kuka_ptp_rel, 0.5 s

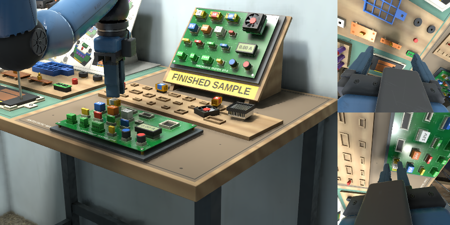R joints -11 4 102 0 -106 84, 449 -142 879, 0 0 -100, -96 -29 0, 19. L joints -5 16 101 0 -111 13, 532 174 957, 9 -1 -100, 14 -99 2, 94. Torso joints 747. Base. Camera -413 -874 1217, 78 53 -33, 56 -83 -2

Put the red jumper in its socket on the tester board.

R: PTP_REL {A1 -4.76, A2 16.30, A3 -22.18, A4 0.06, A5 5.50, A6 -35.02}
